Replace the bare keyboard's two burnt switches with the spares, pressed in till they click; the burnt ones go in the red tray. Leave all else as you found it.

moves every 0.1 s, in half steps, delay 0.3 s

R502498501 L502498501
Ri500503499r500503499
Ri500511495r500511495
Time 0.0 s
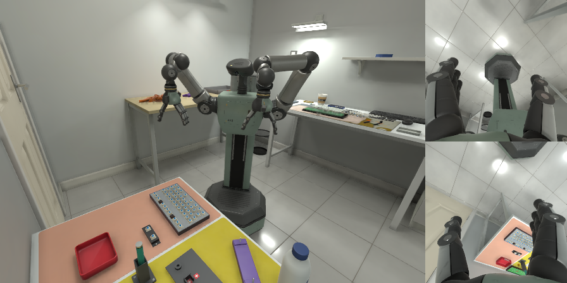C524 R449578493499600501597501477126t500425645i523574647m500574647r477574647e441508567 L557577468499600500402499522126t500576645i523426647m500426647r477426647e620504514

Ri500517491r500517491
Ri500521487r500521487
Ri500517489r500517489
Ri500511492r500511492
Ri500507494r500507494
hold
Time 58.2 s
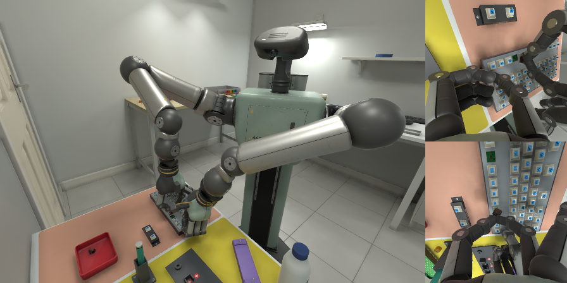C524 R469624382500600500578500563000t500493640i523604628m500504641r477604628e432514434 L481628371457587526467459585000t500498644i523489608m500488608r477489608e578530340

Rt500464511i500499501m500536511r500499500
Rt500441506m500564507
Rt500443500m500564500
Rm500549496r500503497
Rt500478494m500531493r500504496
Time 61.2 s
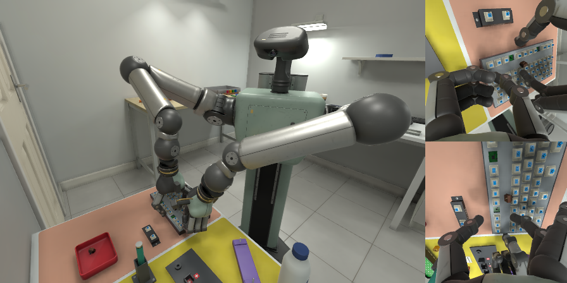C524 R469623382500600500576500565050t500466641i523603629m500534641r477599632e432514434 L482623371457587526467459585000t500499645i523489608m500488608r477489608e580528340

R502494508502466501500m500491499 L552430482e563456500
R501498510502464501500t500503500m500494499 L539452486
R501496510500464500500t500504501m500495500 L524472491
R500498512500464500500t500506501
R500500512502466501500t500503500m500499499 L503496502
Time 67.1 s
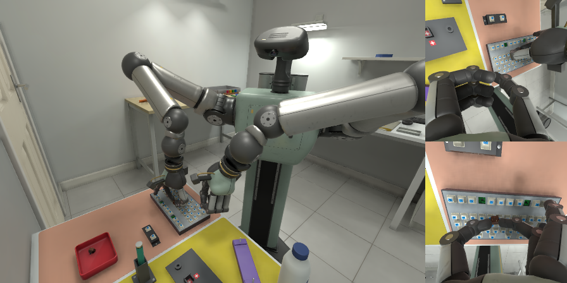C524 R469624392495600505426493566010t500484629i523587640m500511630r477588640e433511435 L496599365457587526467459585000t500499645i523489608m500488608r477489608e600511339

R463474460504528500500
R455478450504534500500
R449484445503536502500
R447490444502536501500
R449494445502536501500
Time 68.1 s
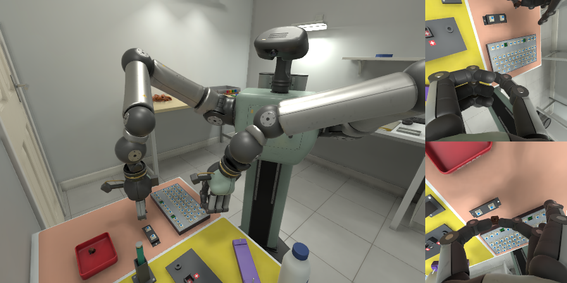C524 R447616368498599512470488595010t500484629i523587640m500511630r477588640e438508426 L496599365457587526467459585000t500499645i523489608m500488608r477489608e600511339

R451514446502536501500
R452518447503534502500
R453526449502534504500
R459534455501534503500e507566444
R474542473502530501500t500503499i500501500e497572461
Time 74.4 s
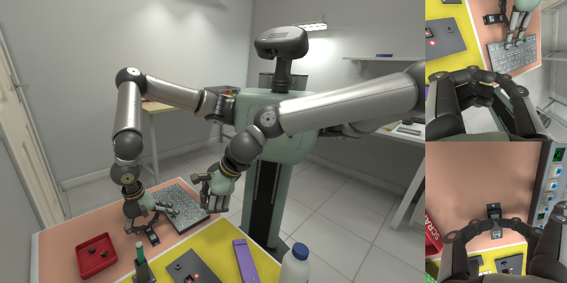C524 R451633369513599511575484564004t500488629i523600631m500510630r477601630e431523425 L496599365457587526467459585000t500499645i523489608m500488608r477489608e600511339

R502502501t500504500m500501500
Rt500501499i500502498m500495497r500501499
Ri500501499m500492497r500499500
Rt500500499i500499500r500499501
Rm500493497r500499501
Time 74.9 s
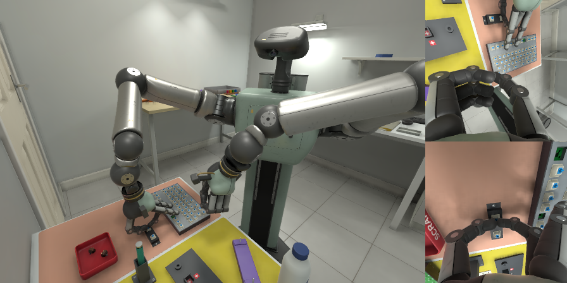C524 R451633369512599510575484564000t500492629i523600631m500509631r477601630e431523425 L496599365457587526467459585000t500499645i523489608m500488608r477489608e600511339

R502498501t500502499m500494497
R502492501499502502500i500502498
R502484501
R502478504499500502500t500504497i500503498m500493496r500499501
R505470507496500502500
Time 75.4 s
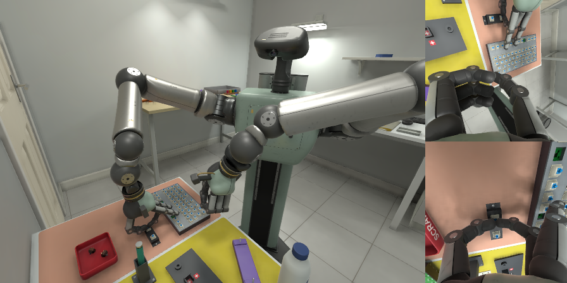C524 R451633369512599510575484564000t500490629i523595635m500507630r477599633e431523425 L496599365457587526467459585000t500499645i523489608m500488608r477489608e600511339

R504464516496500502500t500505497i500502498m500491495r500498502
R505460535497500505500
R507460555497500505500t500506496m500490494r500498501
R508468577497500505500t500507496i500502499m500489494r500499501e480512581
R507476587496502507500t500508495m500488493r500498502e481516591
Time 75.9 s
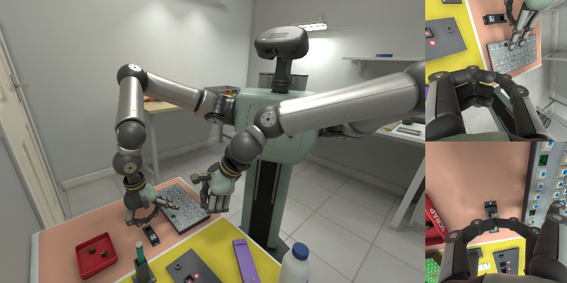C524 R451626372510599508576487564000t500490629i523595636m500506630r477597634e430521430 L496599365457587526467459585000t500499645i523489608m500488608r477489608e600511339

R507490590496502507500i500502498r500496503e491510587
R509502584496500507500t500509494m500487491r500498501e496512579
R509516568497500505500t500510494i500498501m500486491r500499501e498514559
R508524549497500505500t500510493i500495503m500485490r500498502e500510539
R504524528i500494504r500496502
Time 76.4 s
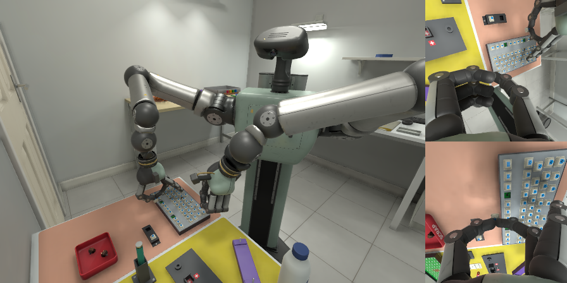C524 R452621393505600503577494564000t500490629i523594636m500506631r477594637e426523453 L496599365457587526467459585000t500499645i523489608m500488608r477489608e600511339

R502518513t500511493i500494504m500484489r500499501
R503510506t500511492i500494503m500483488r500499501
R502504504t500512492m500482488r500497502
Rt500512491i500497502m500481487r500499500
hold
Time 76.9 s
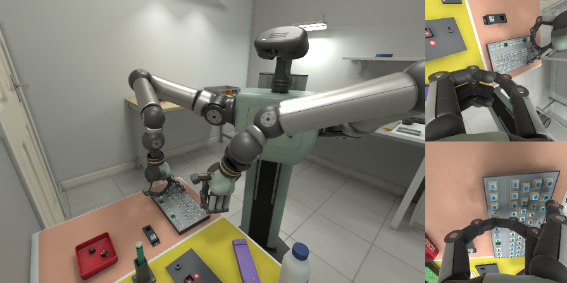C524 R454626402502600501577498564000t500490629i523588640m500506631r477592638e426527463 L496599365457587526467459585000t500499645i523489608m500488608r477489608e600511339

R502496501t500513491i500506497m500481486r500507495
Ri500514491r500512491
R502498501499500502500r500512491
R502498501i500510492r500508493
Ri500506495
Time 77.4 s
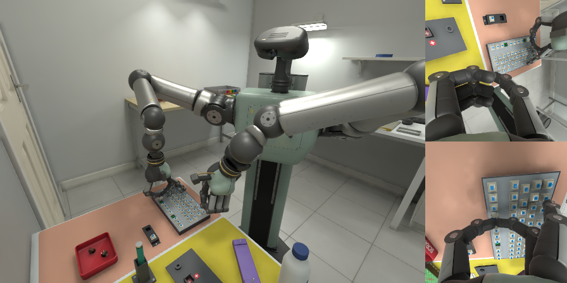C524 R454627402502600501577498564000t500490629i523587641m500506631r477593637e425527463 L496599365457587526467459585000t500499645i523489608m500488608r477489608e600511339

Ri500505496r500503497
Rr500505495
Ri500505495r500505495
hold
hold
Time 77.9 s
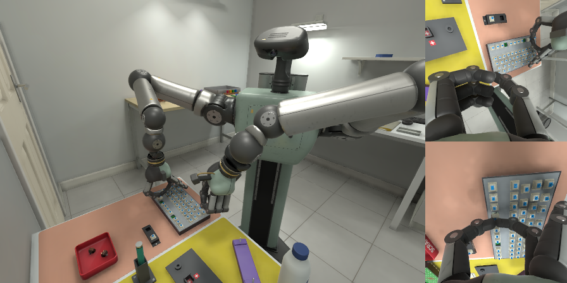C524 R454627402501600501577499564000t500491629i523600631m500506631r477601630e425527463 L496599365457587526467459585000t500499645i523489608m500488608r477489608e600511339

R504504498
R507512492500502500500
R506514494
R503510499
R502506501
R503504502
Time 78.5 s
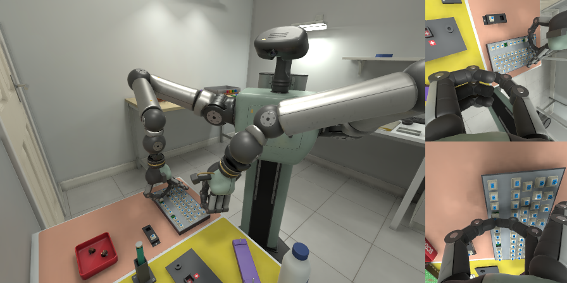C524 R454629401501600501578498563000t500491629i523601630m500506631r477603629e426526461 L496599365457587526467459585000t500499645i523489608m500488608r477489608e600511339

R503502502
hold
R502502504
hold
R502502504
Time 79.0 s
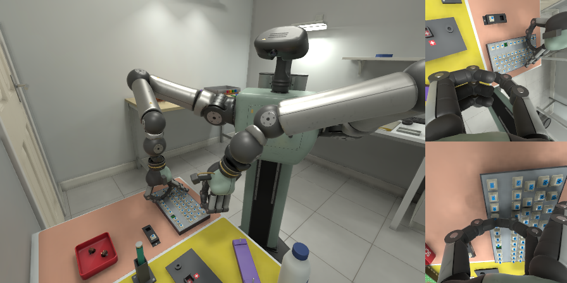C524 R454630401501600501578498563000t500491629i523601630m500506631r477603629e425526460 L496599365457587526467459585000t500499645i523489608m500488608r477489608e600511339

R504502505
R502502504
hold
R503500502
hold
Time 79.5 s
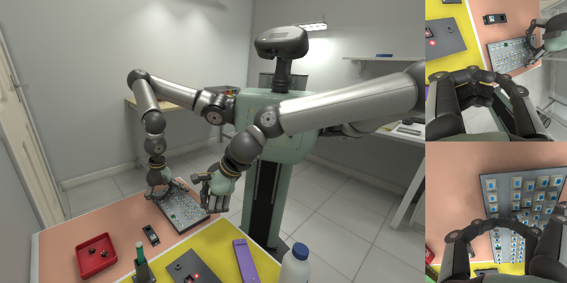C524 R455630401501600501578499563000t500491629i523601630m500506631r477603629e425526460 L496599365457587526467459585000t500499645i523489608m500488608r477489608e600511339

hold
R502508501
R501518498
R502520501
R502524501i500505495
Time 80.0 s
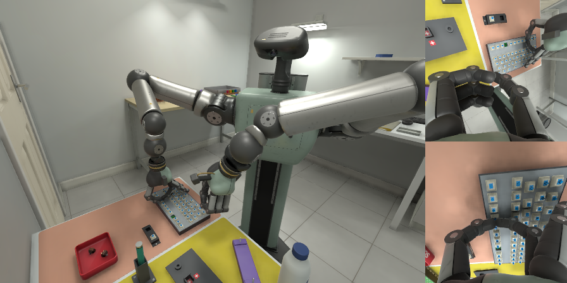C524 R454631401501600501578498563000t500491629i523601630m500506631r477603629e425527460 L496599365457587526467459585000t500499645i523489608m500488608r477489608e600511339

R502526501
R503526502r500503497
R502526504r500505495
Ri500503497
R502516504
